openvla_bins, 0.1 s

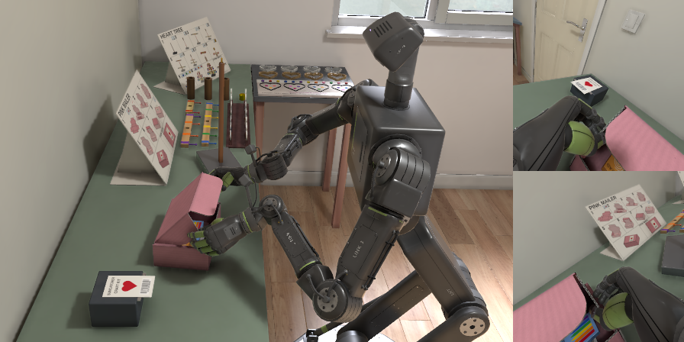R -151 70 1648, -70 69 -18, -59 -42 68, 12, tips 16 37 123, 21 66 125, 4 62 125, -12 56 121, -27 59 109. L -162 171 1455, -75 22 63, 52 -40 75, 0, tips 19 -39 124, 24 -55 126, 4 -52 125, -12 -47 120, -27 -50 109. Base. Camera 1755, 4 -87 -49

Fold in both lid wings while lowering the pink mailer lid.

131 125 133 136 122 120 163 128 120 127 128 128 128 128 128 129 128 128 128 128 127 128 128 128 128 128 128 128 0 128 128 128 128 128 128 128 128 128 128 128 128 128 128 128 128 128 128
